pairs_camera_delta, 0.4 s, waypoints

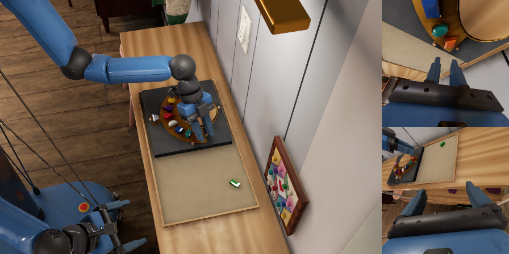R -149 242 1060, 64 -6 77, 44 85 -30, 94. L 42 21 1271, 29 83 48, 81 -48 35, 26. Base. Camera 1981, 0 -60 -80

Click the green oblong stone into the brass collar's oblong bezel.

R: position x=+0 y=+1 z=+0 | L: position x=+83 y=+105 z=-71 rotation rx=-0.7 ry=-8.8 rz=-11.3 | base forward=+0 left=+0 turn_left=+0.0
